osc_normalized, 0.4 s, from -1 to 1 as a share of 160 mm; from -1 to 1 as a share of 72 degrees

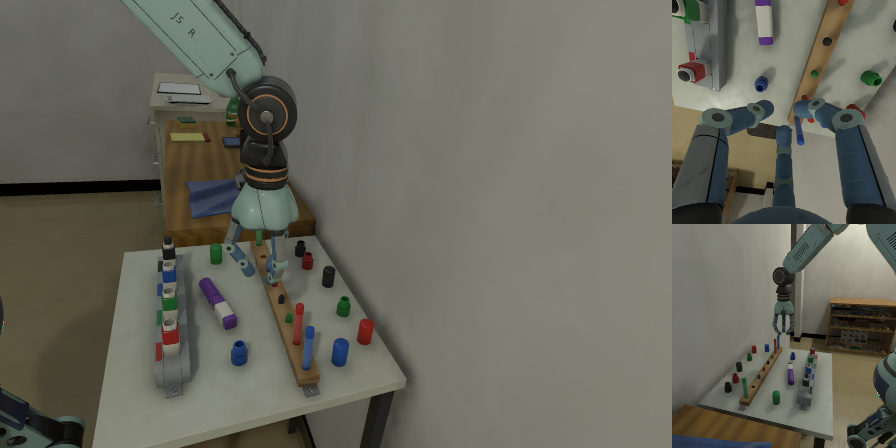R 485 -106 162, 0 1 -100, 97 -26 0, 25, tips 0 -21 147, 18 10 146, -18 10 146. Base. Camera 375 -611 519, 36 81 -46, 93 -35 11

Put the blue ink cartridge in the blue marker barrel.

[0.288, -0.452, -0.131, -0.003, -0.001, 0.000, 0.64, 0.000, 0.000, 0.000, 0.000, 0.000, 0.000, 0.000, 0.000, 0.000, 0.000, 0.000, 0.000]
